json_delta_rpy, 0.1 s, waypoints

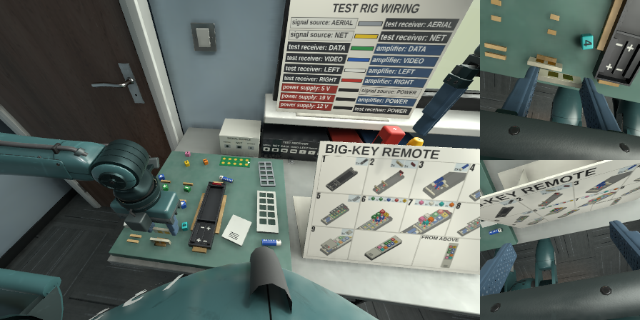R 379 -307 346, 1 1 -100, 0 -100 -1, 110. L 279 214 97, 0 1 -100, 0 -100 -1, 50. Base. Camera 112 10 495, 72 9 -68, 12 -99 0

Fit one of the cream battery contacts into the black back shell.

{"right": {"position": {"x": -0.2, "y": 0.0, "z": -0.2}, "rotation": {"roll": -0.5, "pitch": 0.4, "yaw": 0.0}}, "left": {"position": {"x": -2.9, "y": -49.5, "z": -7.2}, "rotation": {"roll": -0.8, "pitch": 0.3, "yaw": 0.7}, "grip": 0.40}, "base": {"forward": -0.1, "left": 0.0, "turn_left": 0.0}}
